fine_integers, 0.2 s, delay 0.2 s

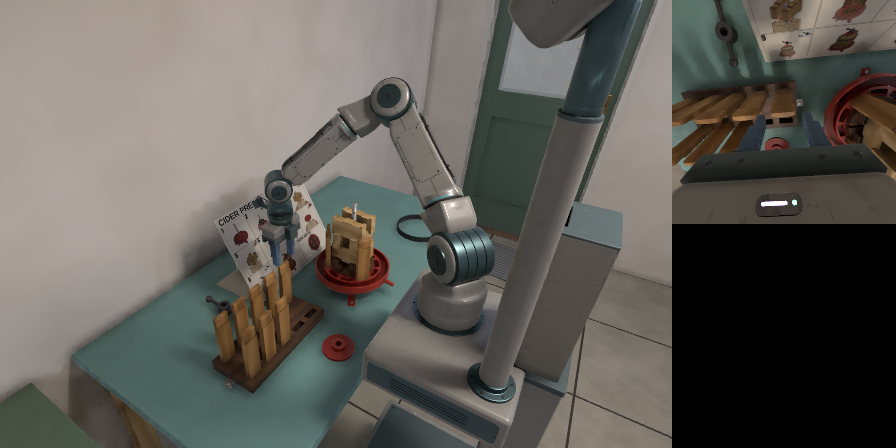R 536 19 204, 0 0 -100, -1 -100 0, 53. Base. Camera -82 738 894, 45 -72 -53, -85 -53 1
53556,1948,20369,31368,-189,-30,5268,0,0,0

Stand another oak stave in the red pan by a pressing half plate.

53551,2096,16731,31377,-68,-49,5268,0,-4,-1
